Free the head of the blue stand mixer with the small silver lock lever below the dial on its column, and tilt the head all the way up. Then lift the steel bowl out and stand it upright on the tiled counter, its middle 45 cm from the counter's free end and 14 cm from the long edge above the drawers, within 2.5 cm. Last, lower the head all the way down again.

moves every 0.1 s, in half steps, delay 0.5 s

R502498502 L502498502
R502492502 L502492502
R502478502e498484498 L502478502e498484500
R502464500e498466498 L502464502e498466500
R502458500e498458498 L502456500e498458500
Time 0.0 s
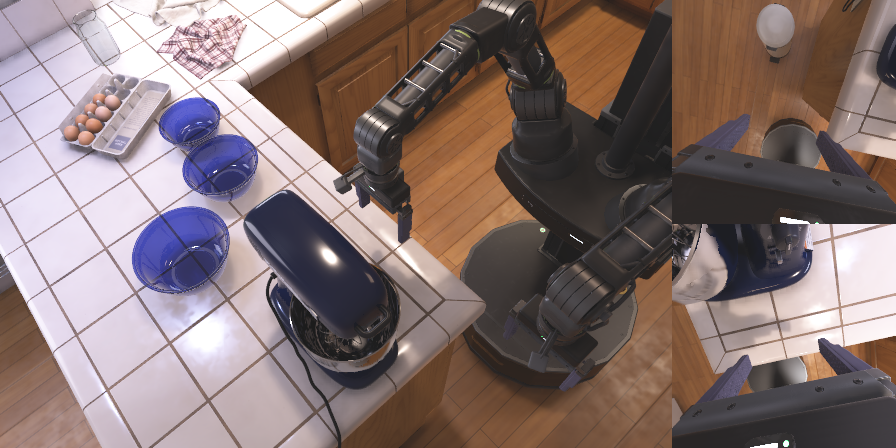C557 R500739402500600500436500577110e562666461 L563739326500600500436500577110e632666375

R502462502e498460498 L502462500e496460498
R502474502e500470498 L502474502e496470498
L502490502
R502498500
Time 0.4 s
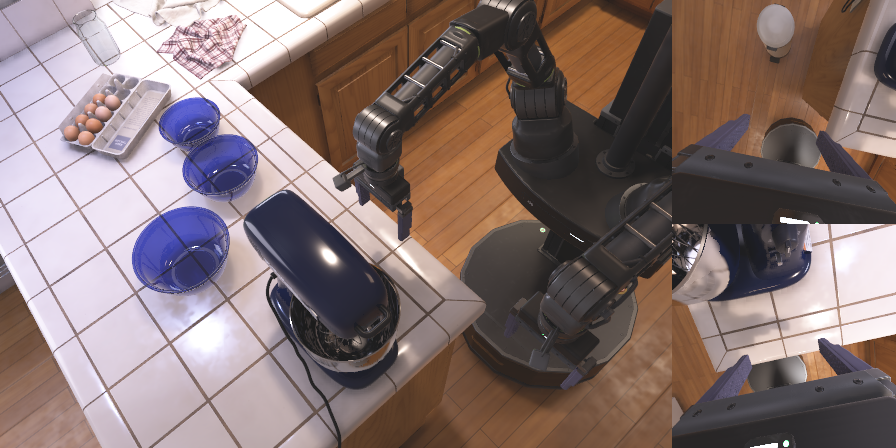C557 R500734402500600500436500577110e562662461 L563734326500600500436500577110e632662376

hold
hold
R498500500498500504460 L492494503503496508460
R492502499495500506460 L481490506507492515460
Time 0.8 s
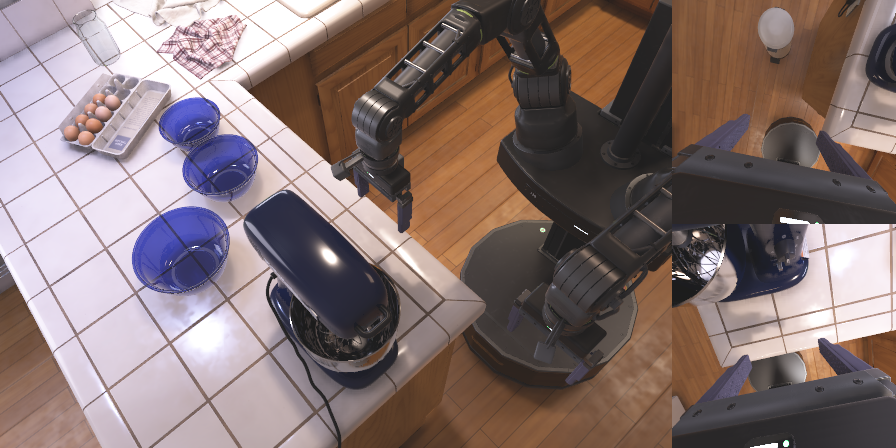C557 R500729403500600500436500577110e562655461 L563729326500600500436500577110e632655375

R490504497493500507460 L479490506506490517460
R488506497493500509500 L477490506506490519460
R486506497491500511460 L469488507509488525460
R483508494489500513460 L463484508513486529460
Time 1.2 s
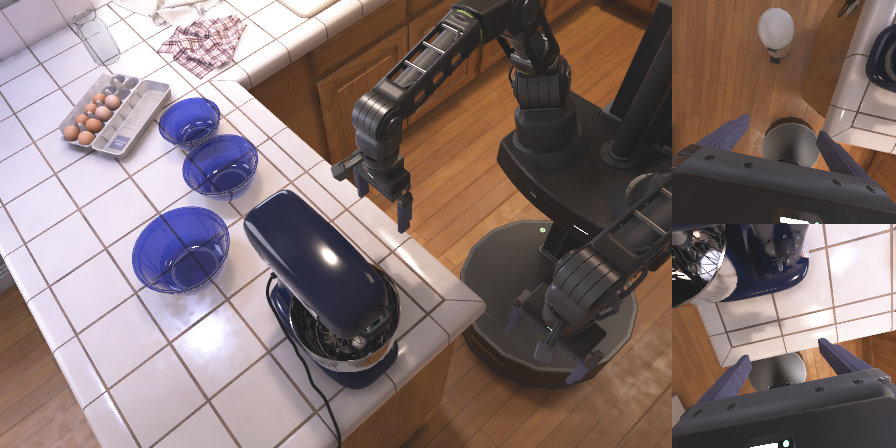C557 R500729402500600500436500577110e562656461 L563729326499600500436499577110e632656375

R481510492489500513461 L461482508513484531460
R479508492488500515500 L461482508513484531468
R479508492486500515500 L461482508513484531500
R479508492486500515500 L461482508513484531500
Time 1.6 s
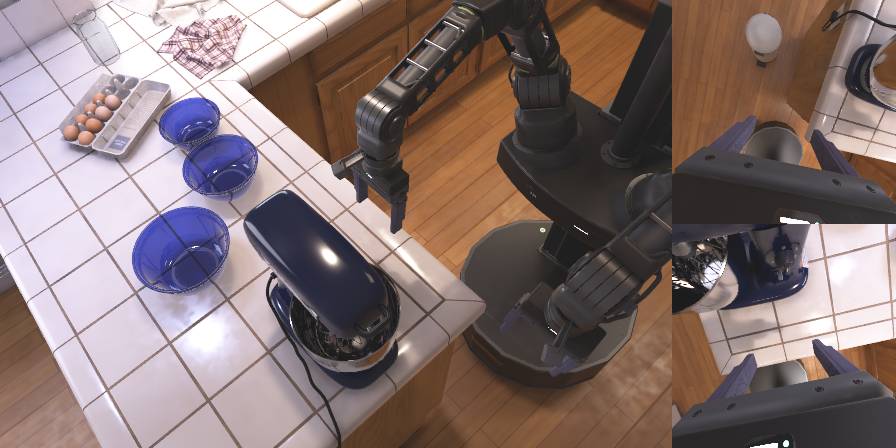C557 R497731401492600494436500577083e563654464 L557726327483598506431483570082e636655374

R479510494486500515500 L461480508513484531500
R481510494486500515500 L461480506513484531500
R479510494488500515500 L461480506513482531500
R479508492488502517500 L463480506513482531500
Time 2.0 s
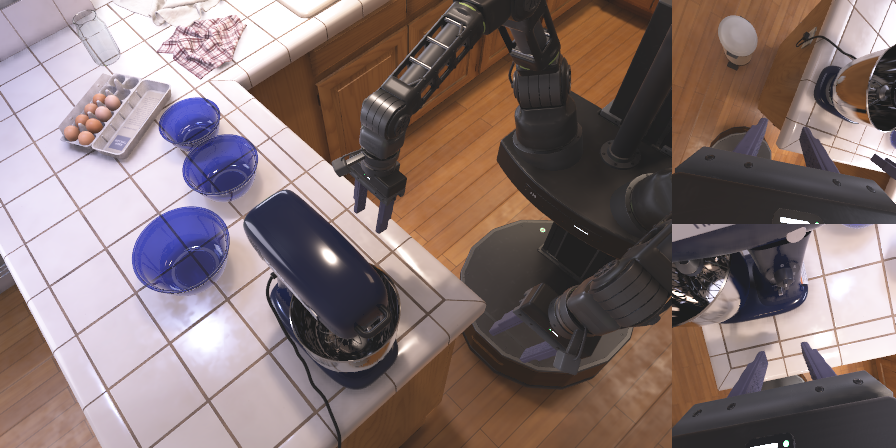C557 R493733400483598487436500577052e564653467 L549723329462592512430463560050e640654373

R479508492486502517500 L463478506513484531500
R481508492486500515500 L461478506513484531500
R479508494486500515500 L461478506513484531500
R479508494486500515500 L463478506513484531500
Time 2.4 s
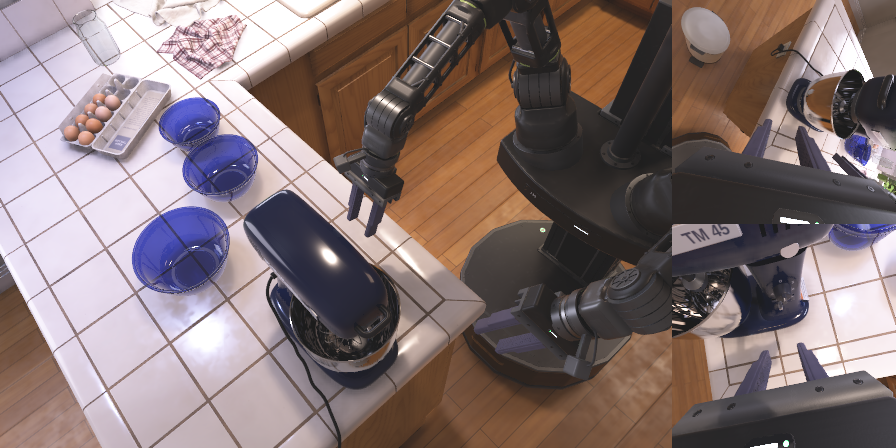C557 R488735398473594477436500577044e565652471 L540719330440579515434441547041e645653372

R481508494488500515500 L465476504513484531500
R481508494488500515500 L465478504513484531500
R481508492488500515500 L466478502513484531500
R481506494489500513500 L466476502513484531500
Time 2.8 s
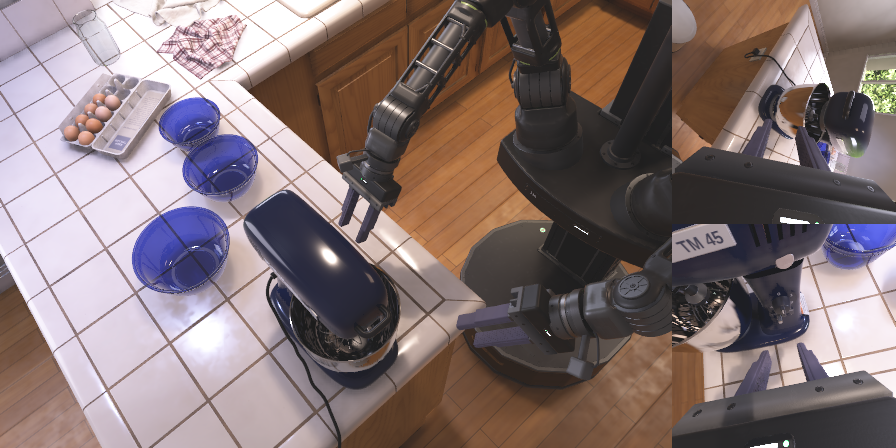C557 R483738396462587469437500578044e565652474 L531715331422561514445423532041e649653372

R486504495491500511500 L466476502513482531500
R490504499493500509500 L465476504513482531500
R492502497493500507500 L468476503511484531500
R492502499493500505500 L470476501511484531500
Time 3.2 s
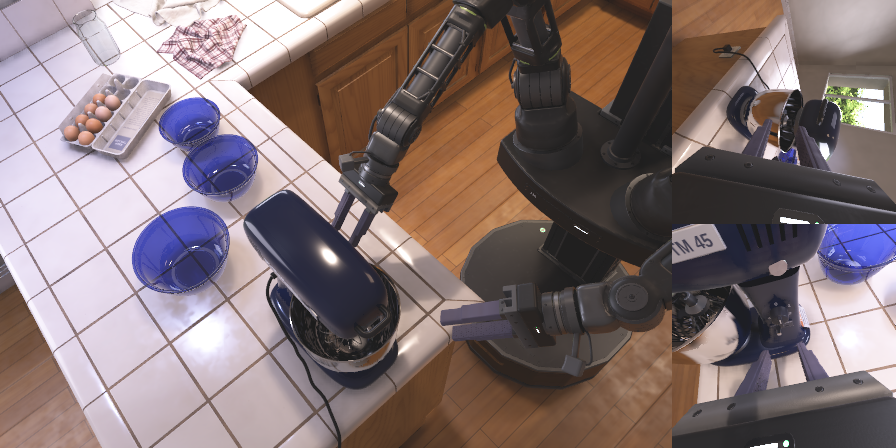C557 R478740394453579462437500578044e566651475 L523711332409541509461409517041e651653371

R496500500 L476480500509486527500
L482484500508488521500
L484484500508490517500
L486486501506492517500
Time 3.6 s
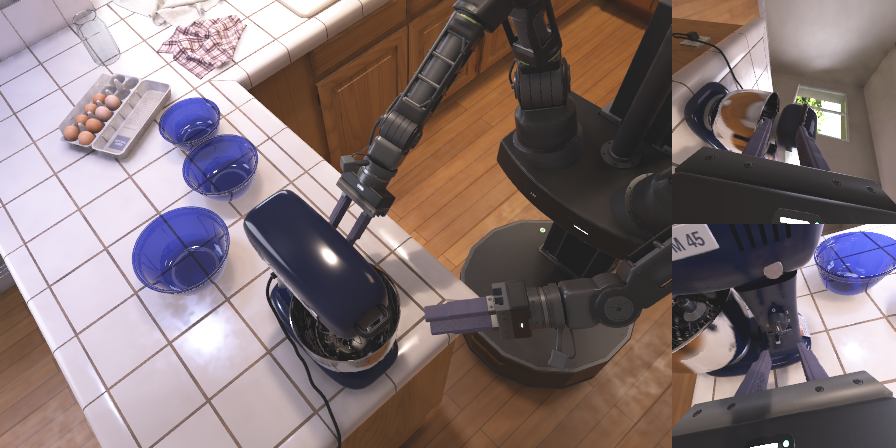C557 R475741393447573457437500578044e566651473 L515706333402519500481402504041e649654369

L492492501503494510500
hold
hold
hold
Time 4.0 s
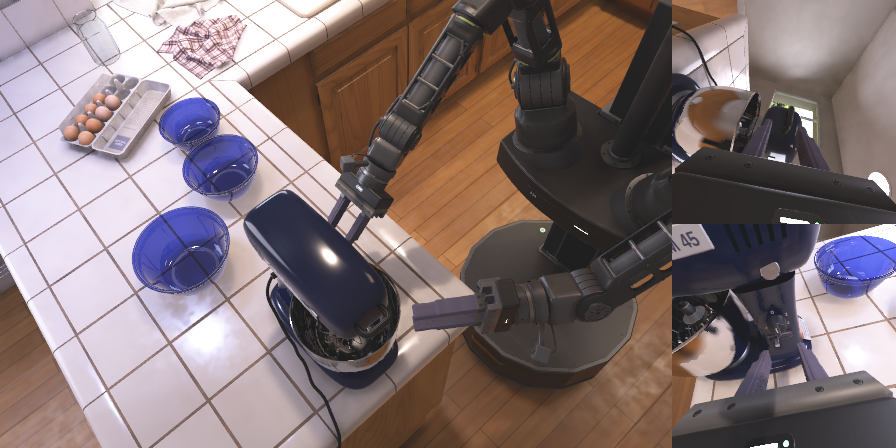C557 R474742392445571455437500577044e566652473 L509703333400501491499400496041e643656367

hold
hold
L504496502
R504498502
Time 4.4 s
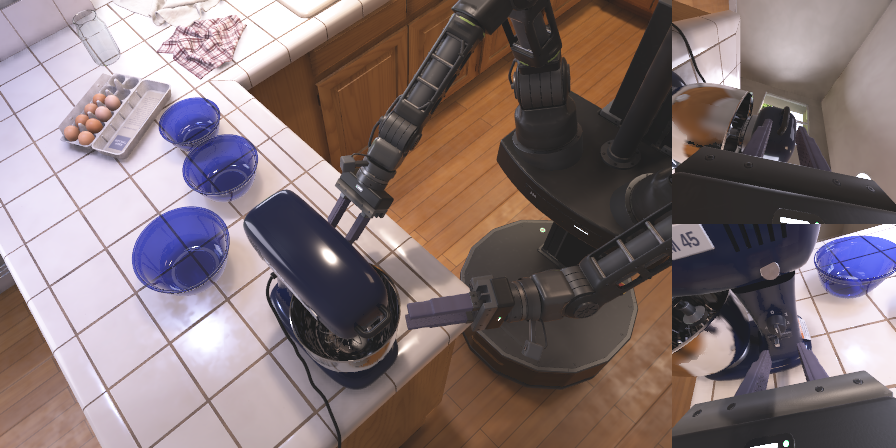C557 R474741393445571455437500578044e566652473 L507702333401496487505400494041e640657367

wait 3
R494508495 L488498499
R487516491 L474498497
R482524484 L462500496
R482526482 L458498496500498500460
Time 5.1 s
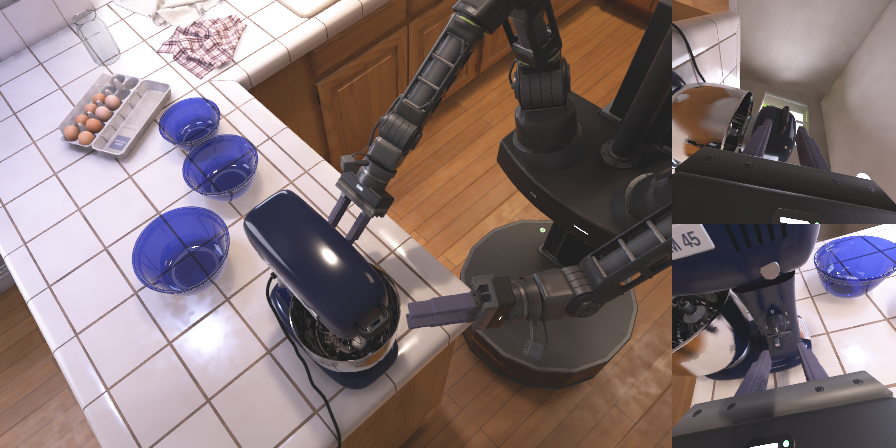C557 R474741393445571455437500578044e566652473 L508701333401496487505400493041e641657367

R481524486 L464498496
R481520490500498502500 L474496497
R486512501 L488496499
R489502511 L498498500
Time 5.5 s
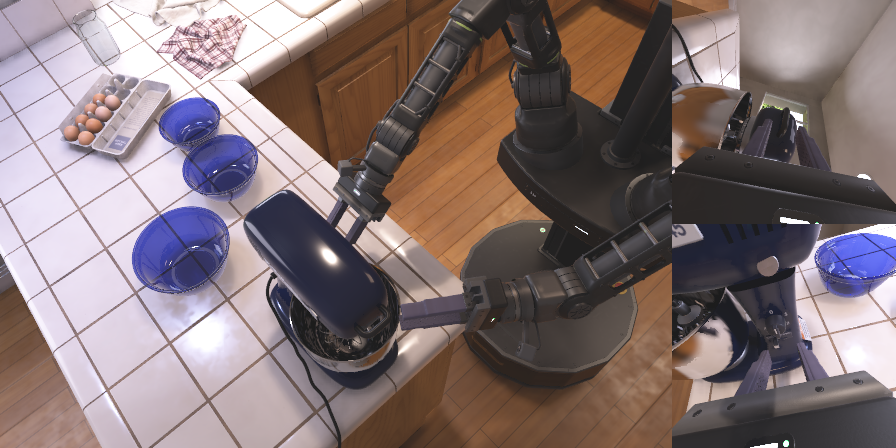C557 R472744391445571455437500578044e564652471 L503701332401496487505400493041e638658367

R490496515
R488496519
R488496519
R490496515 L502502500502500500500
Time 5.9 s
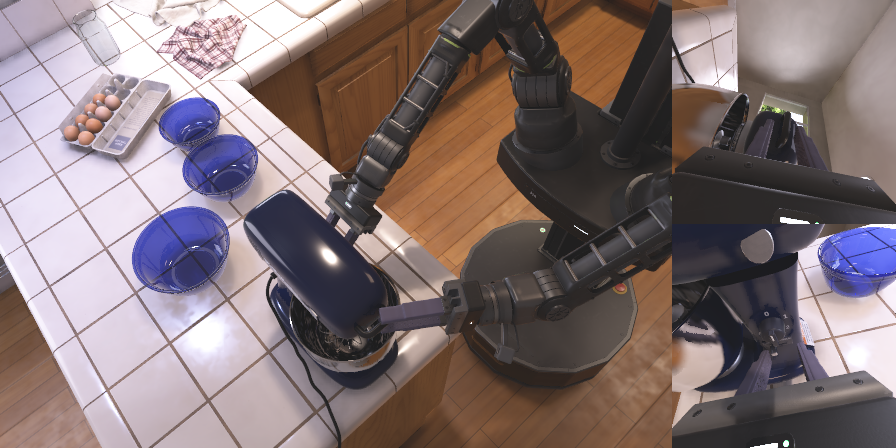C557 R467750388445571455436500577044e559656466 L496701331401496487505400493031e632660366

R493498513
hold
hold
R515482512 L502494502500500496500
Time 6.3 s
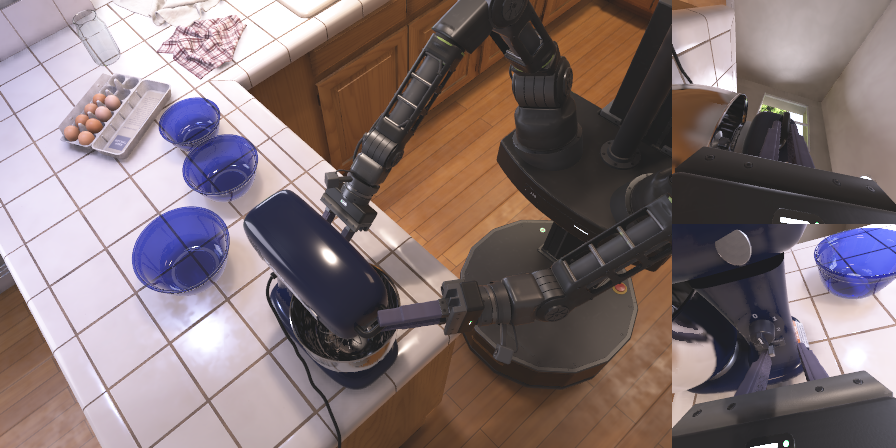C557 R465750391446571455436500577045e557657468 L496701331401495487505400495014e632661366

R528466517500500500500 L500482504497500494500
R543450511502490500500 L495458510491500489500
R551446497504478500500 L490432517485500486500
R545450489506470501500 L481404526482502484500
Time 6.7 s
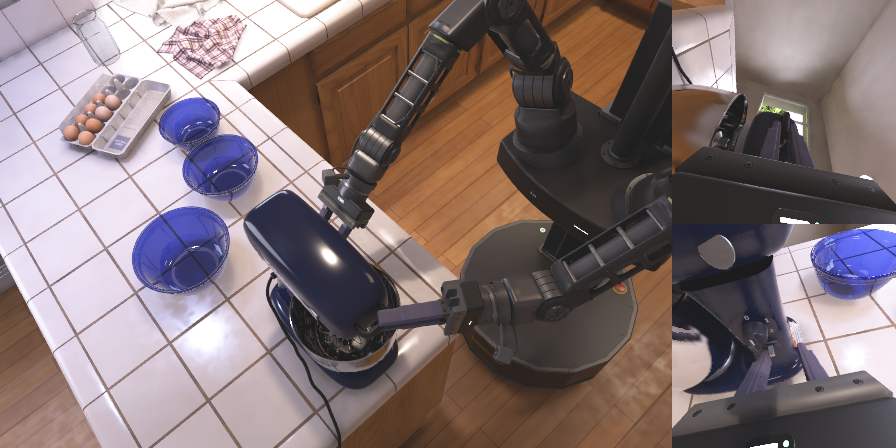C557 R464750392446571455436500577045e556657469 L496701331401495487506400495014e631661366

R540458482508466503500 L477398532480502484500
R530468483506472503500 L478402534483500488500
R522476486502480500500 L481422530489500493500
R519480490502482500500 L481436530492500495500
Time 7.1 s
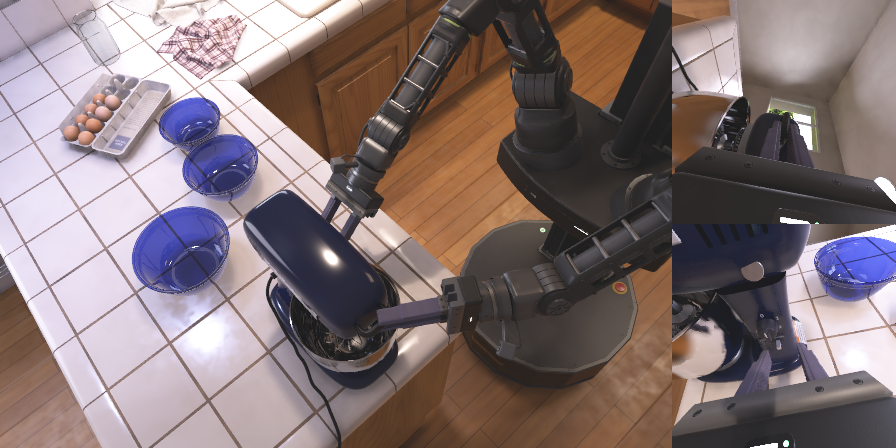C557 R470742394448571453432499573044e561654475 L495699332401502486497400503013e633659368

R519480490502482500500 L481446530493500493500
R517482492502486500500 L479450532494500495500e498522462
R513486495502488500500 L483452528496500498500e497528453
R510488497502488500500 L483454526498500498500e492526463
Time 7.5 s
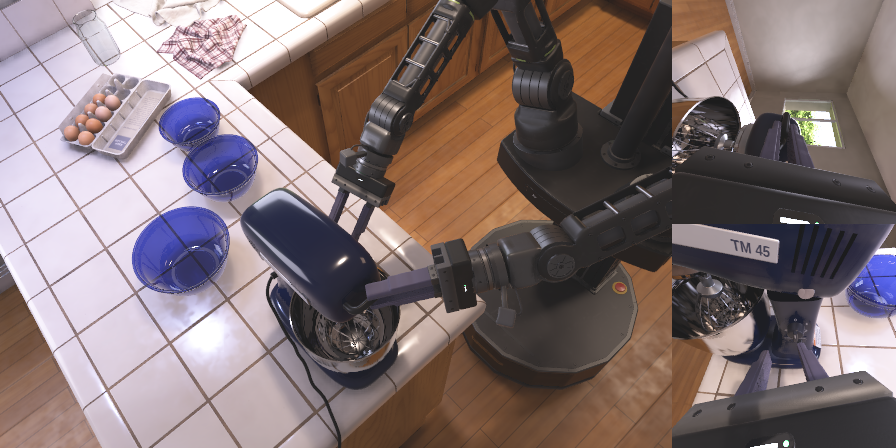C557 R478734389459573445417495556044e561653484 L492683336402515485482404521013e638656371

R510490497502490500500 L483454526498500500500e486518478
R510488497502490500500 L483456526498500500500
R510488497502490500500 L483458526498500500500
R510486497502490500500 L483458528496500498500
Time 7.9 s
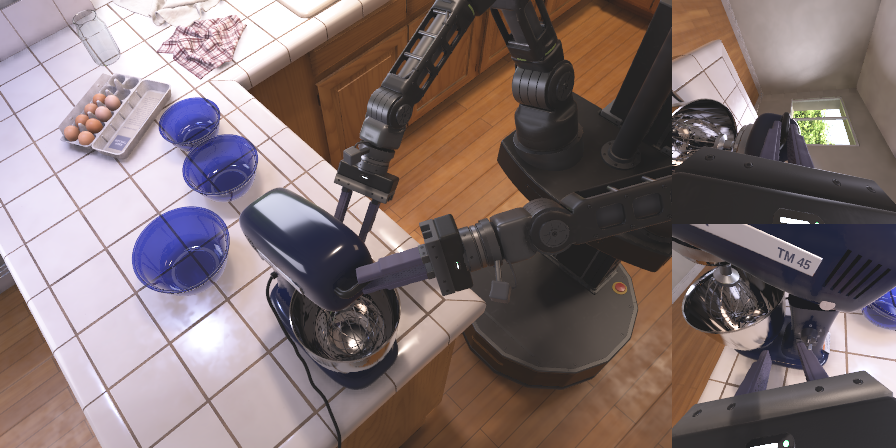C557 R482730387464574443412493547044e561653485 L490678338403520484476407529013e639658366

R519478490504480502500 L474446538491500493500
R530468483506470503500 L463432550483500486500
R534466479506466501500 L458430558479500486500
R535468475506464501500 L460440556481498488500
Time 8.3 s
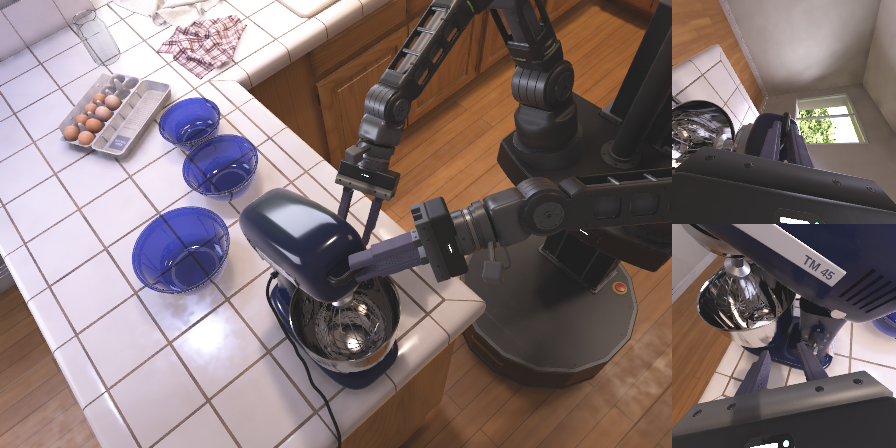C557 R484728385468575441408492539044e561653485 L488673341404524483471411534013e637662360

R535474471506464503500 L465452549487498491500
R533480469506464503500 L469460543489500493500
R530494463508464501500 L474468536492498495500
R529506457508464501500 L481474530494498497500
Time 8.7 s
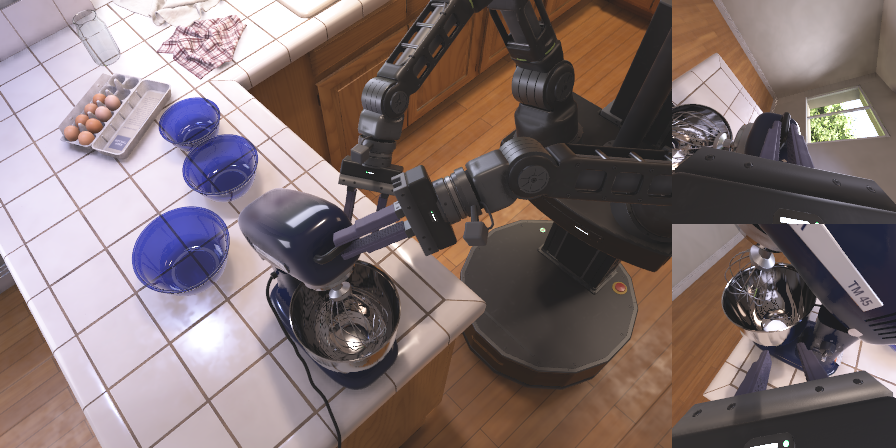C557 R489722382478576439403490523044e561654485 L483664347408532480462420546013e629665362

R527514451506464503500 L490484519498498500500
R525518448506466503500
R520518458504472502500 L501494506
R513512471502480502500
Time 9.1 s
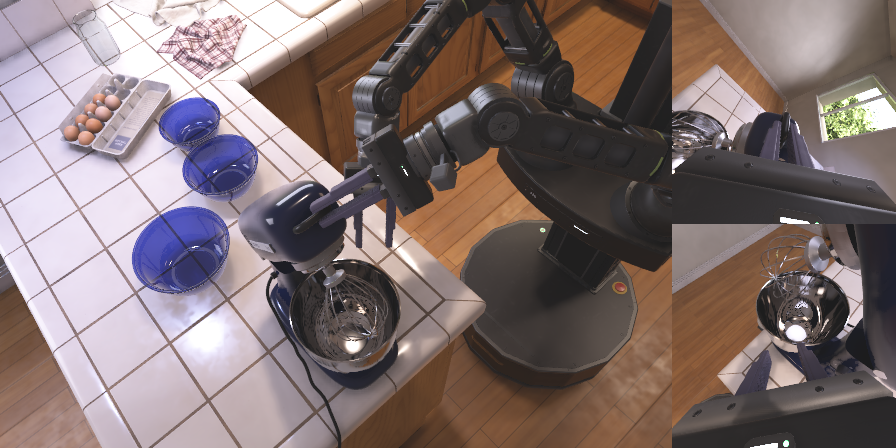C557 R496718375494579440401488495044e557655480 L476657355411539475454431556013e614668372

R507506487502490500500
hold
hold
hold
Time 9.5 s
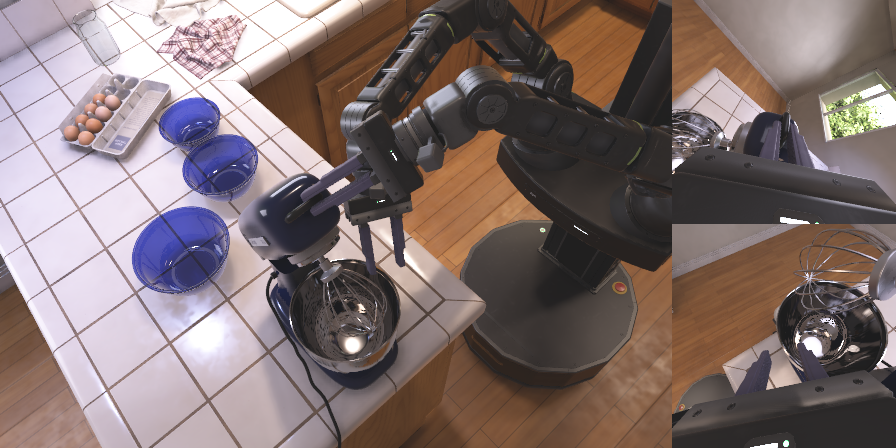C557 R501721364508583444406488468044e549661469 L474655358412540474453434558013e608670378

hold
R503506494
R505518488
R506528483
R506532479500500502486
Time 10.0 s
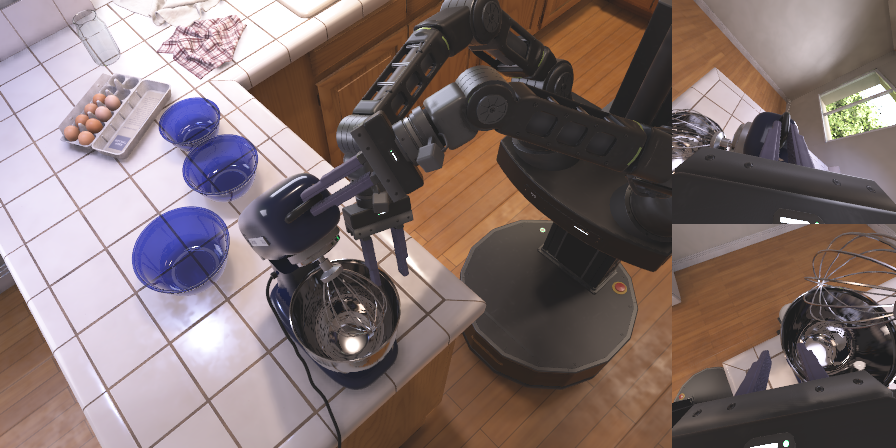C557 R502723361512583446408488462044e547664465 L474655358412539474453434558013e608670378

R508534479
R508534479500500500460
R504526484498500500460
R503520488498500500460
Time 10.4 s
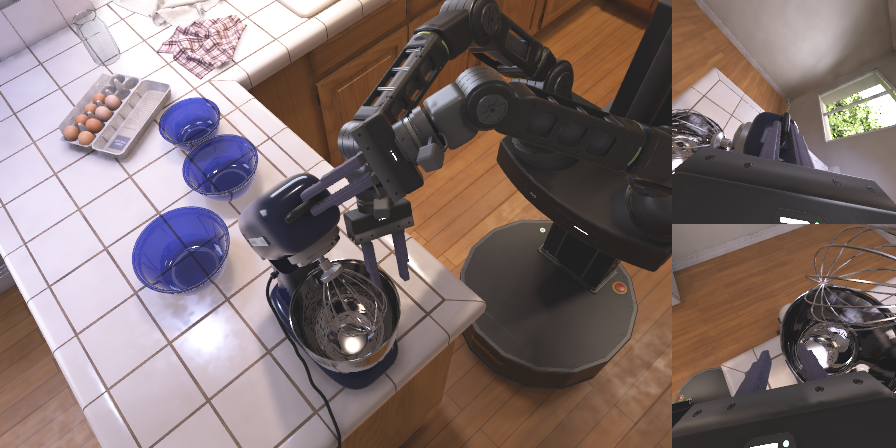C557 R502726359512583446408488462044e546665464 L474655358412539474453434558013e608670378

hold
hold
hold
R502498502
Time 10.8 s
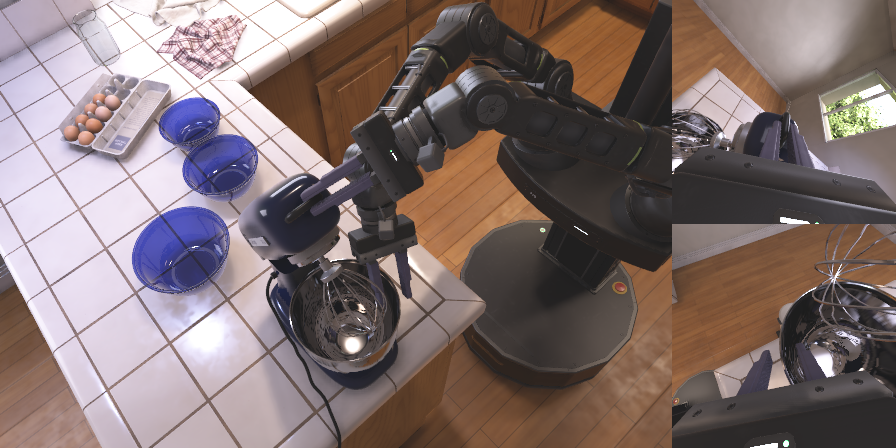C557 R503734354512583446408488462037e545668460 L474655358412539474453434558013e608670378

hold
R498492500
R498482500497500506500
R498470500
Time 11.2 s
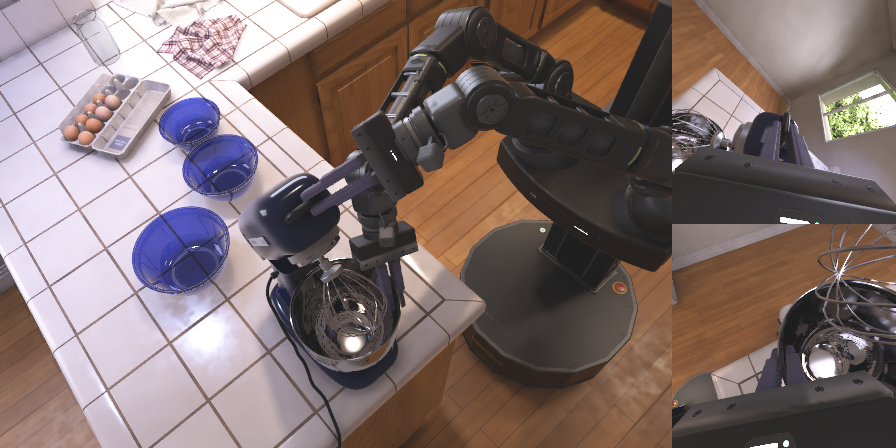C557 R504736353513583446408489462009e544669459 L474655358412539474453434558013e608670378

R498462500
R498460502
R502474502
hold
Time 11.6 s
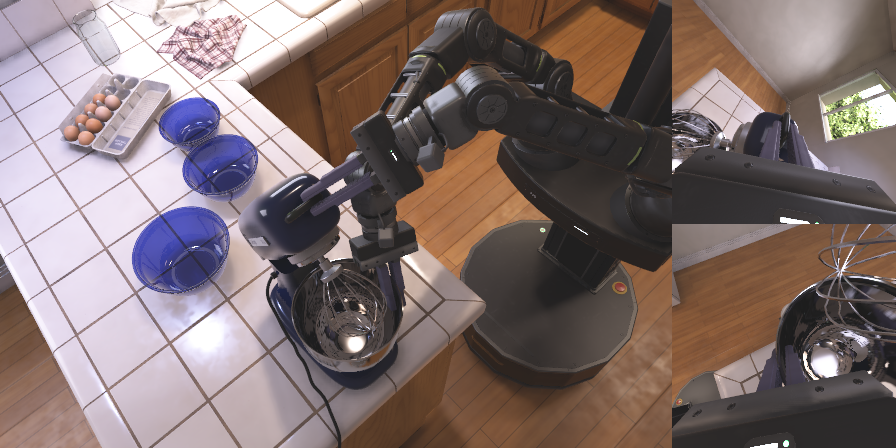C557 R504735353514584447408491462008e544669458 L474655358412539474453434558013e608670378

hold
hold
R510490515502496500500
R523486531507492495500
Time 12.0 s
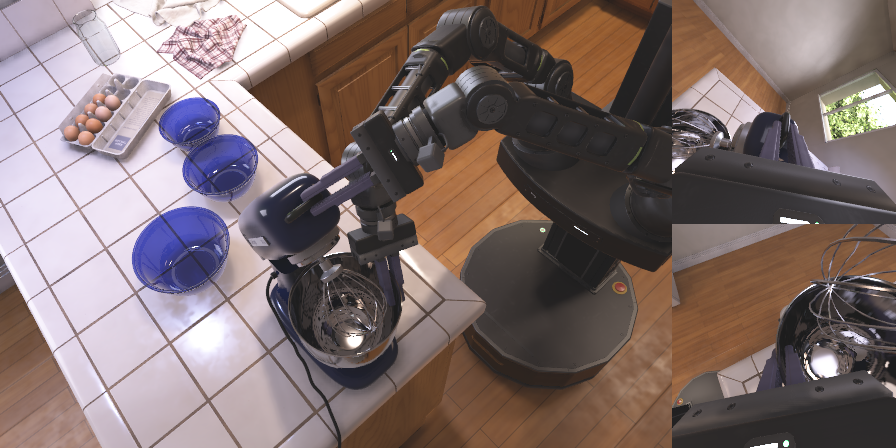C557 R504730353513584446408489462008e545668458 L474655358412539474453434558013e608670378

R534480544511488487500
R543476553514486483500
R552482560512486485500
R556488564507490493500
R559498568
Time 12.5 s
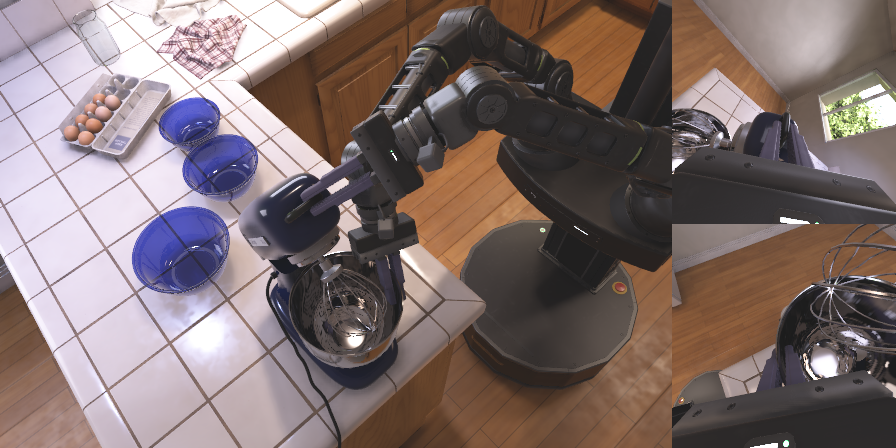C557 R505729355516584449409492460008e545668459 L474655358412539474453434558013e608670378

R561506573497500506500
R556512580493506511500
R547512585491510513500
R518512596493514513500
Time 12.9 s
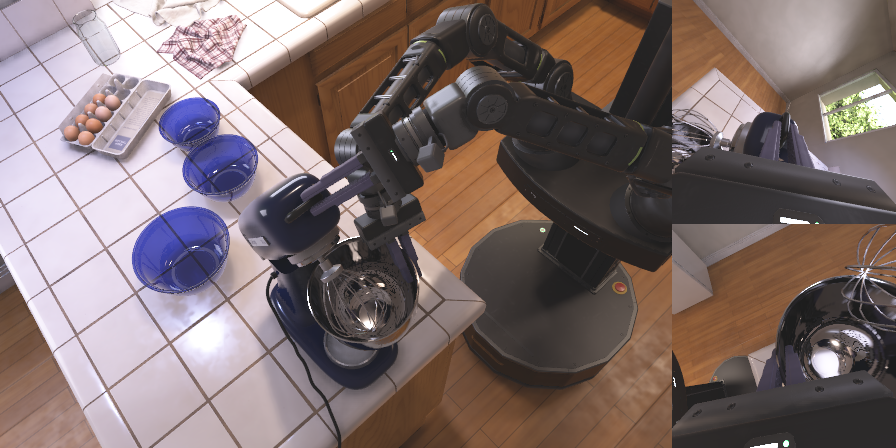C557 R514726364530586458413507452008e545667461 L474655358412539474453434558013e608670378

R486510601495518510500
R458506598497520508500
R438504592499520508500
R427502585499520506500
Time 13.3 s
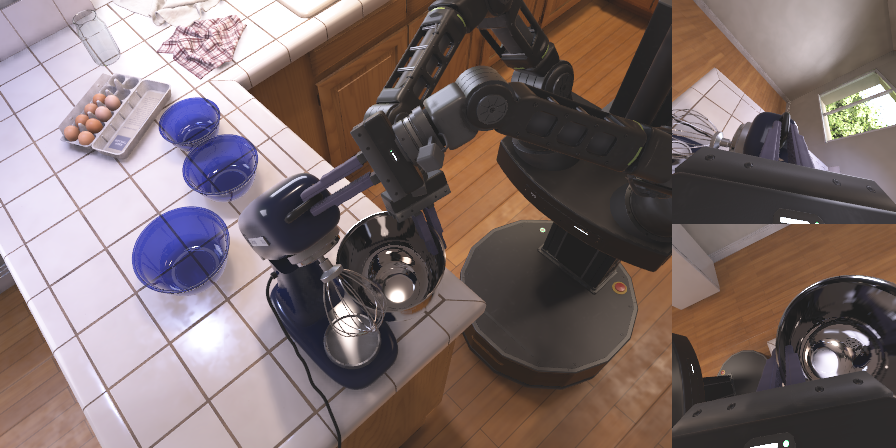C557 R528728382527585455412503453008e560654483 L474655358412539474453434558013e608670378

R421500580497522506500
R416502576497522506500
R412504571499520506500
R407508559500516504500
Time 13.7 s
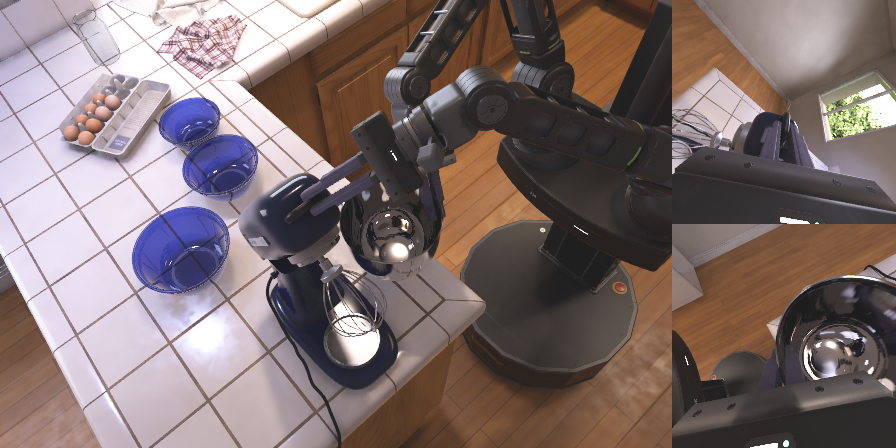C557 R524731403516585450406497466008e572651496 L474655358412539474453434558013e607670378

R403508546499516506500
R400512534499514506500
R409516525499512506500
R436522515500508504500
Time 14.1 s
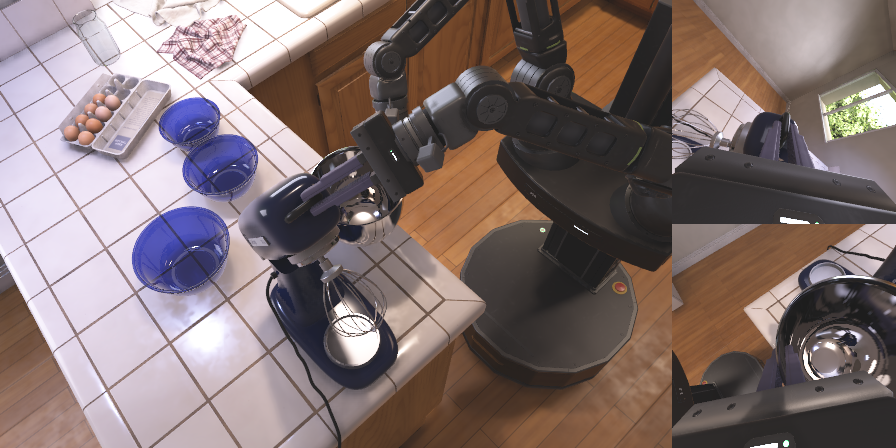C557 R506733420506585447402496482008e571651498 L474655358412539474453434558013e608670378

R467522507
R490522501
R500522500502502502528
R502514500
